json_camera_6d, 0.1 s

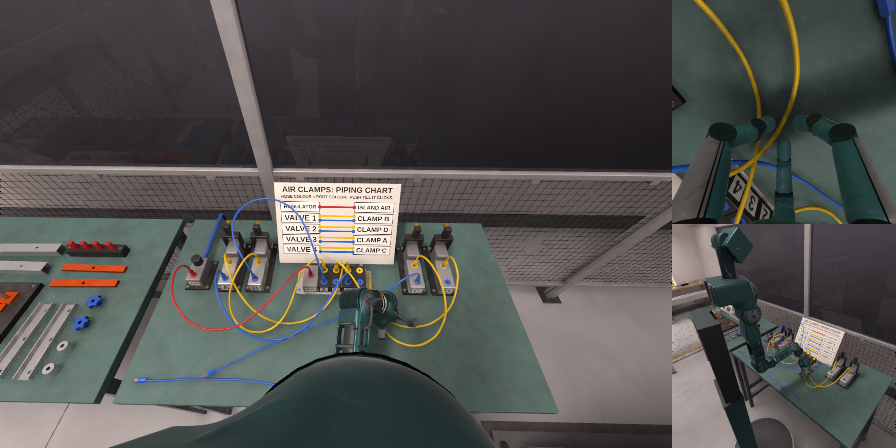R 131 303 815, 10 65 75, -86 43 -26, 26, tips 0 -21 152, 19 11 153, -18 11 153. Base. Head 13 51. Camera 868, 0 -63 -78
{"arm": {"position": [0.131, 0.303, 0.815], "rotation": [0.495, 0.624, -0.604, -0.863, 0.432, -0.262], "gripper": 0.026, "thumb": [0.000, -0.021, 0.152], "index": [0.019, 0.011, 0.153], "middle": [-0.018, 0.011, 0.153]}, "base": [0.000, 0.000, 0.000], "head": [0.225, 0.889]}

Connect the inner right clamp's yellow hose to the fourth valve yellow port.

{"arm": {"position": [0.131, 0.306, 0.820], "rotation": [0.496, 0.624, -0.604, -0.863, 0.434, -0.260], "gripper": 0.026, "thumb": [0.000, -0.021, 0.152], "index": [0.018, 0.011, 0.153], "middle": [-0.018, 0.011, 0.153]}, "base": [0.000, 0.000, 0.000], "head": [0.227, 0.889]}
